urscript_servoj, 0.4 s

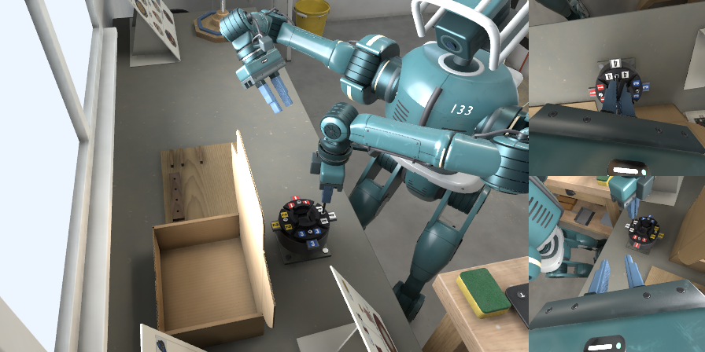R joints 121 85 -93 111 -38 89 -53, 338 -275 277, 0 71 -70, 100 0 0, 28. L joints 115 1 -101 85 -64 83 25, 407 -74 162, 1 1 -100, 81 58 1, 5. Torso joints 317. Base. Camera 985 250 878, -52 -47 -71, -68 74 2
servoj([2.1094, 1.4837, -1.6271, 1.9361, -0.6665, 1.5533, -0.9247]) # right
rq_move(191) # right
servoj([2.0112, 0.0175, -1.7677, 1.4817, -1.1249, 1.4447, 0.4427]) # left
rq_move(244) # left
set_torso([0.317])
set_base([0.000, 0.000, 0.0000])

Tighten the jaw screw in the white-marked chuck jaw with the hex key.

servoj([1.9204, 0.0325, -1.6661, 1.4821, -1.2211, 1.5308, -0.4050]) # left
rq_move(255) # left
set_base([0.000, 0.000, 0.0001])
